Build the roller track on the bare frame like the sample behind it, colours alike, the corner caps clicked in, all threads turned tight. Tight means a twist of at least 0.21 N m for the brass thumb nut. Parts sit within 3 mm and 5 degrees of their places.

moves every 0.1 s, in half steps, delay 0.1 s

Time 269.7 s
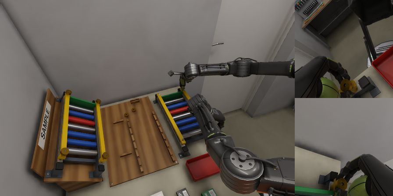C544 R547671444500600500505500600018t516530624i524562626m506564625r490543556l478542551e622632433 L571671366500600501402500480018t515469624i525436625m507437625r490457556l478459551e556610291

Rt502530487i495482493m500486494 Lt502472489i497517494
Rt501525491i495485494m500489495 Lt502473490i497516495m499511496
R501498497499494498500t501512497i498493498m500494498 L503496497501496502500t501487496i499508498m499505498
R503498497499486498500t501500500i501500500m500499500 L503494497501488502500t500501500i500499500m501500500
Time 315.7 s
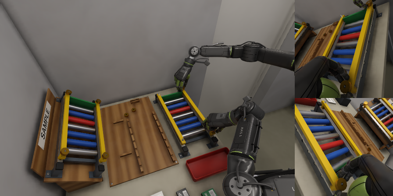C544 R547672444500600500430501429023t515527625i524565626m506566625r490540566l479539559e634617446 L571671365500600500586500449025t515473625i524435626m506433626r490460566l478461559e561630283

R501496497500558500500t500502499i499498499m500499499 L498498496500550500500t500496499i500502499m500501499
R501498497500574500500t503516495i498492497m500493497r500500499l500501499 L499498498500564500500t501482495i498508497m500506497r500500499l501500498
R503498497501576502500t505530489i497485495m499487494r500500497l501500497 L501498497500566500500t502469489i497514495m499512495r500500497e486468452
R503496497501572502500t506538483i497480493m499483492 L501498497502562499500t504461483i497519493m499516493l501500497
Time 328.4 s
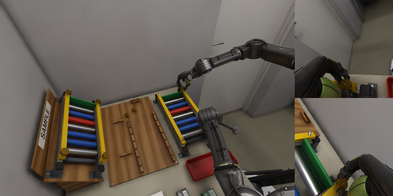C544 R547672444500600500433500574018t513532623i525562625m508566626r489543556l478542551e638614449 L570671365500600501435501424017t516467623i525435625m505436625r490457556l478458551e558626272

L499498498500552500500t496475490m501513494
R503498497t514528489m497477489 L501498497498540501500
L500498496498520501500
L500498496
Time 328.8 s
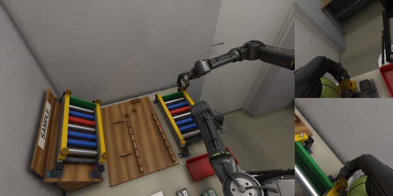C544 R547672443499600500441499580017t513531624i525562625m507566626r489543556l478542551e636615448 L570671365501600500415501448017t517468624i525435625m505437624r490457556l478458551e558625281

Lt494475490
hold
Rt515528488i496486495 L500498496500512500500
L500498496501528502500
L500498496501540502500
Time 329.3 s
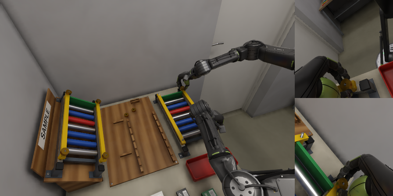C544 R547672443499600500440499580017t513532624i525562625m506566626r489543556l478542551e635615448 L570671365501600500413501451017t517468624i525435625m505437624r490457556l478458551e559625282

L500498496500544500500e504486544
L500498496500534500500
L500498496498518501500t493475489
hold
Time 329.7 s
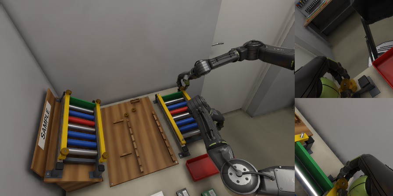C544 R547672443499600500440499580017t513531624i525562625m506565626r489543556l478542551e635615448 L570671365500600501403501476018t517468624i525434625m505437624r490457556l478458551e559623289

Rt516528488
hold
L501498493500498500500t495487496i498509498m501506498
L504498494500490500500t500501500i500501500m500501500
L507498495500470500500t500502500i500498500m500498500
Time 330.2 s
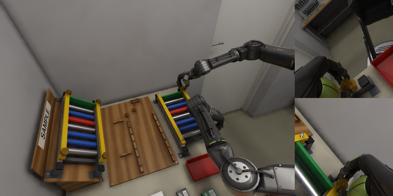C544 R547672443500600500440499580017t513531624i525562625m506565626r489543556l478542551e635615448 L570671365500600500403500477018t517468624i525434625m505437624r490457556l478458551e559623290

L504498494500440500500t500503500i500496500m500496500
Rt516528487i496485494 L504498494500420500500e493508429
L503498497500414500500
L504498498500412500500t500502500i500501500m500501500r500501501l500501501
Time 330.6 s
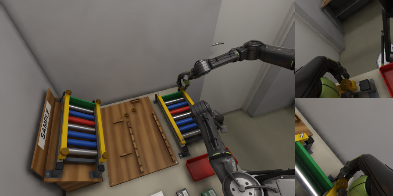C544 R547672443500600500441499580017t514531624i525562625m506565626r489543556l478542551e635615448 L571671365500600500420500440025t517471624i525430626m505433625r490457556l478458551e558625279

Rt510526489m500477488 L504498498500412500500t499502500m500501500r500501502
Rt490514494i498489496m500481492 L505496496502418499500
Rt489505499i498490496 L507496495502428499500m501499500r500501502l500500501
Ri498489496 L507496495500448500500r500501502l501500501
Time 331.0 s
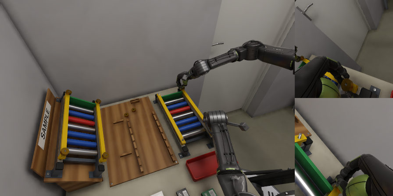C544 R546673445499600501442499581000t530553615i523559624m508560625r489543556l478542551e635615448 L570672365500600500472500404026t516473624i525431626m505434625r490458557l478459552e558625267

Rt490506498i498487496m499484493 L505496496500474500500t499501500m501499500r500502503l500500501
Rm500483493 Lr500502503l501502503
Rt490505499i498487496 L503498497i499501500r500502503l501502503
Rt489502500i498489496m500485493 Lm500499501r500500502l501501503
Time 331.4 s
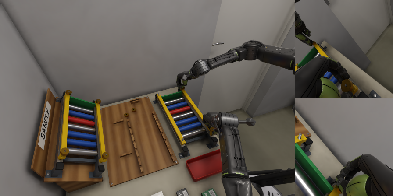C544 R546673445499600501442499581000t529553616i524559625m506560626r489543556l478542551e635615448 L570671365501600500497500400027t516474624i525431626m506433625r490460560l478459554e559626265

Rt488498501i498491497m499487494 Lr500500502
Rt487494503i499494498m499489496 Lr500500502l500500502
Rt487489505i499496499m499491497r500501499 L507496495r500500502
Rt487488505m500492497 Lr500500502l500500502
R512498488i500496499 L506498493
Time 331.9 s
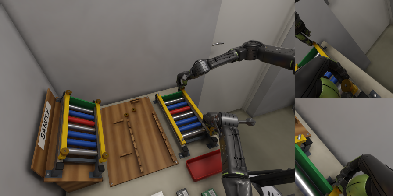C544 R546672445499600501442499581000t529553617i523559625m506560626r489543556l478542551e635615448 L570671365501600500496500400027t515474624i524432626m506432625r490460564l478461557e559626265

Rt487487506i500496499m500493497 Lr500499501
Rt487489505m499492496 L505498496l501500501
Rt487490505i499495498m499491496 Lt500496501i500506500m500505500r500500501
Lt500491501
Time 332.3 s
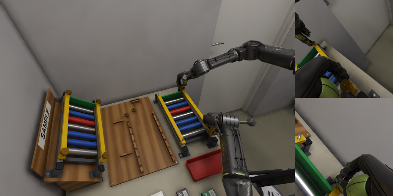C544 R546672445499600501442499582000t529553617i524560625m506561626r490543556l478542551e635615448 L571671365500600500496500400027t515474624i524432626m506432625r490460565l479461559e559626265

Lt500496500i500506500m500505500
Rt487491504 Lt500496499i499504499m500502499
Rt487492504i499494498m500490496 Lt501484495i498510497m500507497r500499498l500500499
Lt503473489i498515494m500512494r500500497l500500497
L503498497500504500500t504469487i498517494m499514494
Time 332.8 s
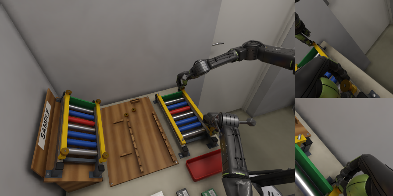C544 R546672445499600501442499582000t529553617i523560625m506561626r490543556l478542551e635615448 L571671365501600500496500400020t515470625i524436626m506436625r490460565l479461559e559626265

L502498495501520502500t503476491i498514495m499511495r500500497l501500497
L504498494501538502500t502480493i498513496m500509497r500500497
L503498492500546500500t502478492i498514495r500500497l500500498
L504498494500550500500t500476491i497517495m500510496r500500497l500500498
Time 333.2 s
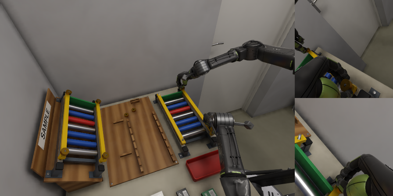C544 R546672445499600501442499582000t529553617i523560625m506561627r490543556l478542551e635615448 L571672365500600500477500403019t518469624i524434626m506437625r491460561l479460555e558625265

L504498494500550500500t499474490i497519494m500512495l500500498
L504496494500548500500t497473488i496519493r500499497l500499498
L504496494500532500500t495474489i497520493l500499498
L506496493500514500500t493474489
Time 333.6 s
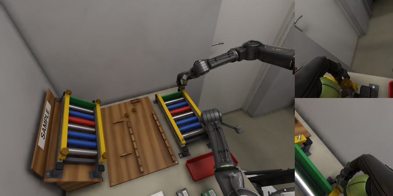C544 R546672445499600501442499582000t529553617i523560625m506561627r490543556l478542551e635615448 L570672365500600500448500414016t522467624i525434626m505438624r491460559l479460553e557624270

Lt492475489i497521492r499499499l500499499
hold
Lt490475489r499499499l500499499
L508496492500514500500
L508496492500526500500
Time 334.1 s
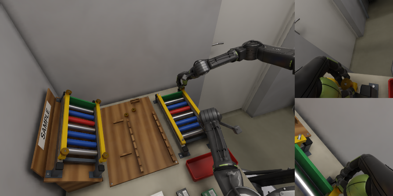C544 R546672445499600501442499582000t529553617i523560625m506561627r490543556l478542551e635615448 L570672365500600501443501418016t523467624i525434626m505439624r490458557l478458551e557624270

L508496492498532501500t489475489r500498499
L508496492498532501500
L508496492500522500500t488475489
hold
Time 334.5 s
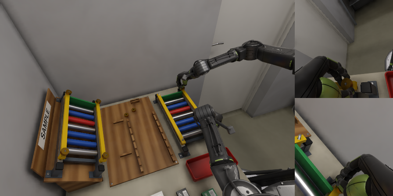C544 R546672445499600501442499582000t529553617i523560625m506561626r490543556l478542551e635615448 L570672365500600501429500430016t523467624i525434626m505439624r490457556l478458551e558624275

Lt486475489m501509496
hold
Rt487490505i500495499m500491497
R512496488t487488505i500496499m500492497 Lt486474489
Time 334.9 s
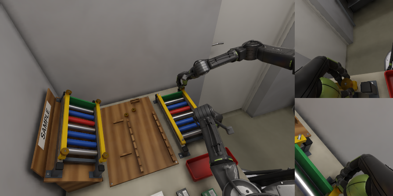C544 R546672445499600501442499582000t529553617i523560625m506561627r490543556l478542551e635615448 L570672365500600501427501432016t521467624i525434626m505439624r490457556l478458551e558624275

R512492488t487486506i500497499m500493497
R512488488t486485506r500499501l501499501e496494500 Lt486474488i496521493
R512484488t486484506i500498499m500494497r500499502e494488501
R513478490m500493497r500499503l501499502e496494500
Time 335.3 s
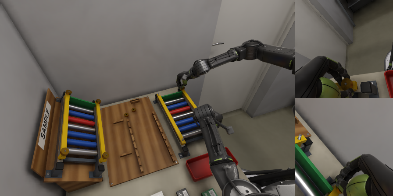C544 R546672444499600501442499581000t529552618i524560625m506562627r490543556l478542551e635614448 L570672365500600501427501432017t520468624i525434626m505439624r490457556l478458551e558624275

R511480491l501499502e496494500
R505488491t495493502i499499500m500493497r500499502l500499502e495500498
Rm499493497r500499502l500499502e492500497
Rm499496498r500499502
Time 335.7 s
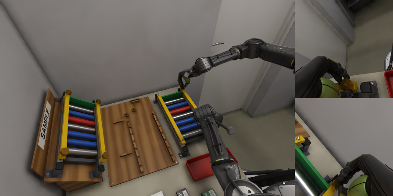C544 R548669444500600500442500581006t516537623i523558625m507558625r490542559l478540554e636613448 L570671365499600501427500432017t518468624i524434626m505438625r490457556l478458551e558624275

Rl501500502
Rt500499501i501500501m500502501r500499506l501499505
Ri500501500m501500500r500499504l501499504
Rt500500501r500500502l500500501
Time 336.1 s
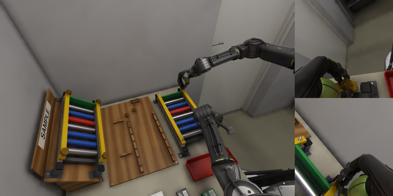C544 R547669443500600500442500581007t515536624i524559625m506557625r490540564l479539558e635612448 L570671365500600501427501432017t518468624i524434626m505438625r490457556l478458551e558624275

R500496496t500500501i500499500m500501500r500500501l500500501
hold
hold
Rr500500501
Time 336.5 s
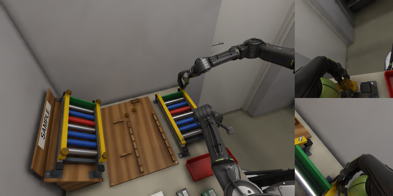C544 R547669443500600500442500581008t515535625i524558625m506558625r490540565l479539559e635612448 L570671365500600501427501432017t518468624i524434626m505438625r490457556l478458551e558624275

hold
hold
R503496497
L503498497500500500500
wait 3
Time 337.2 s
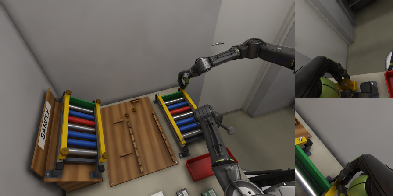C544 R547668443500600500442500581008t515535625i524558625m506558625r490540566l479539560e635612448 L570672365500600501428501431017t518468624i524434626m505438625r490457556l478458551e558624275

hold
Rt500496499i500504500m500504500 Lt492478491i498517494m501508496
Rt500486499i500514500m500514500 Lt495492498i499506499m501503499
R501496497 L503496497t500501500i500499500m500499500
Lt499503500i499497500m500497500
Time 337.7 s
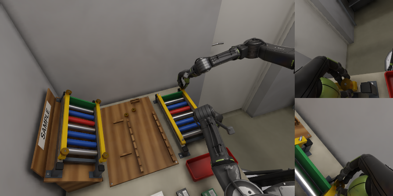C544 R547669443500600500442500581017t515531624i524563625m506563625r490540566l479539560e635612448 L570672365500600501428501431018t519469624i525434626m505438625r490457556l478458551e558624275

Lt499504500i499495500m500495500
Lt497508500i499494499m501491500r500501502l500501501
Li499497499m501491500r500502506l501502505
Lm501494500r500502504l500502504
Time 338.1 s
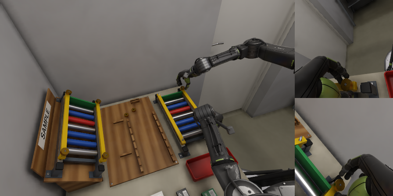C544 R547668443500600500442500581035t515522624i524572625m506572625r490540566l479539560e635612448 L570671365500600501427501431028t518474624i524428626m505433625r490457556l478458551e558624276

Lt498501500i500501500m501499500r500501507
Lt499500500i500501500r500501505l501502503
R501494497 L500496496r500501505
R496474491500494500500 L499476487500496500500r500500502
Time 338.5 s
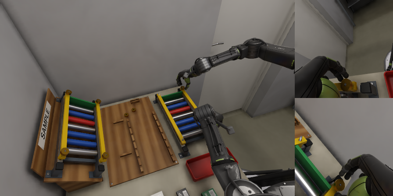C544 R547668443500600500442500581035t515521624i524572625m506572625r490540566l479539560e635612448 L570671365500600501427501432035t515478624i524428625m506428625r490459564l478461555e558624276

R487454486500486500500 L498454475500488500500r500500501l500500501
R469454474500470500500 L495458443502470499500l500499501
R455468461500456500500 L488474413502450499500
R467482469501468502500 L487482399500442500500l500499501
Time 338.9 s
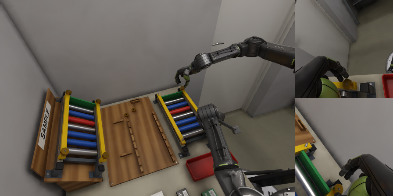C544 R543662441500600500432500573035t515521624i524572625m506572625r490540566l479539560e634610448 L570665359500600501435501424035t515478624i524428625m506428625r490460566l479462558e557622267

R487490486501488502500 L486482397500440500500l500500501e528476374
R502496499500498500500 L487484401499440498500l500500501e539474378
L488484403499440498500e549474383
R503500501 L487484401499438498500
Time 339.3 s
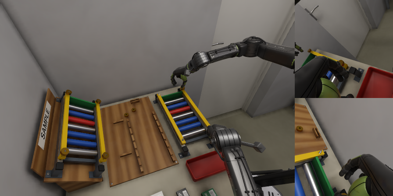C544 R539660437500600500422500563036t515521624i524572625m506572625r490540566l479539560e632610447 L566661337499600502476501403035t515478624i524428625m506428625r490460566l479461559e563617239

L487484401499440498500
L488484407500446500500
L488486418500456500500
L493492449499474498500
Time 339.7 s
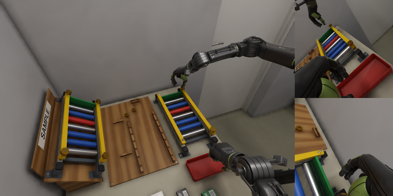C544 R539660437500600500422500563036t515521624i524572625m506572625r490540566l479539560e632610447 L563658316499600502520502402035t515478624i524428625m506428625r490460566l479461559e578611216

hold
L500498500
hold
L502498499500500500500
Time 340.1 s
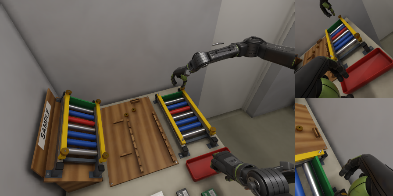C544 R539660437500600500422500563036t515521624i524572625m506572625r490540566l479539560e631610447 L562657309500600502531502405035t515478624i524428625m506428625r490460566l479461559e583609211

hold
hold
hold
R503498501
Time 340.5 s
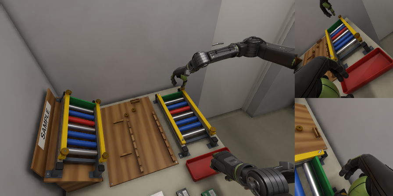C544 R539660437500600500422500563036t515521624i524572625m506572625r490540566l479539560e631610447 L562657309500600502531502405035t515478624i524428625m506428625r490460566l479461559e583608211

hold
hold
hold
B502501500
B510503500
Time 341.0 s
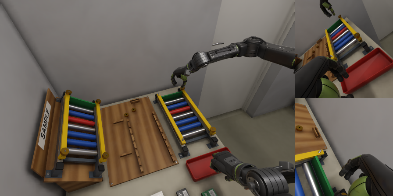C544 R539660437500600500422500563036t515521624i524572625m506572625r490540566l479539560e632610447 L562657309500600502531502405035t515478624i524428625m506428625r490460566l479461559e583608211

B521506500
B532509500
B541511500
B546513500
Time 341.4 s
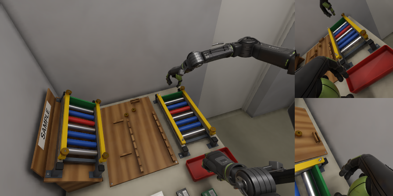C544 R529659437500600500422500563036t515521624i524572625m506572625r490540566l479539560e623610447 L552657309499600502531502405035t515478624i524428625m506428625r490460566l479461559e575609211

B549514500
B549514500
B546513500
B539511500
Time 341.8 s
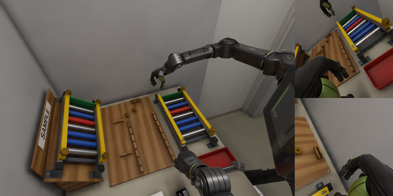C544 R505660438500600500422500563036t515521624i524572625m506572625r490540566l479539560e601610448 L528657310500600502531502405035t515478624i524428625m506428625r490460566l479461559e553609212

B531509500
B520506500
B509503500
L509496500
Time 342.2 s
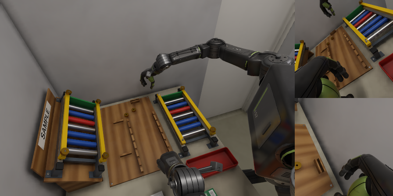C544 R492660438501600500422500563036t515521624i524572625m506572625r490540566l479539560e587610449 L515657310500600502531502405035t515478624i524428625m506428625r490460566l479461559e538608212

hold
hold
hold
hold
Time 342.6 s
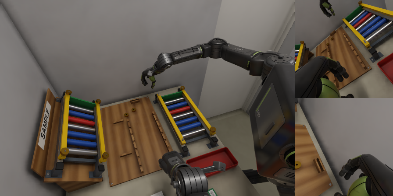C544 R494659438500600500422500563036t515521624i524572625m506572625r490540566l479539560e586610449 L517657310499600502531502405035t515478624i524428625m506428625r490460566l479461559e538608212

R499500498
hold
hold
hold
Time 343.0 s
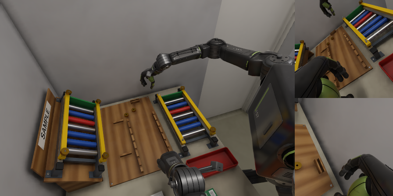C544 R493660438500600500422500563036t515521624i524572625m506572625r490540566l479539560e586610449 L516657310500600502531502405035t515478624i524428625m506428625r490460566l479461559e538609212

R479514483500482500500
R452532464500460500500
R435544450500448500500
R429548446500442500500
